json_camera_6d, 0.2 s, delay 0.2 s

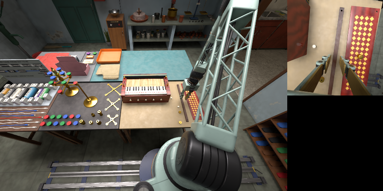R 428 24 1134, -1 59 81, 100 -1 1, 40. Base. Camera 1000, 0 -59 -81
{"arm": {"position": [0.428, 0.024, 1.134], "rotation": [-0.012, -0.805, 0.593, 1.000, -0.006, 0.011], "gripper": 0.040}, "base": [0.000, 0.000, 0.000]}

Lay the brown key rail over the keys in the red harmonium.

{"arm": {"position": [0.427, 0.030, 1.141], "rotation": [-0.012, -0.810, 0.587, 1.000, -0.010, 0.008], "gripper": 0.040}, "base": [0.000, 0.000, 0.000]}
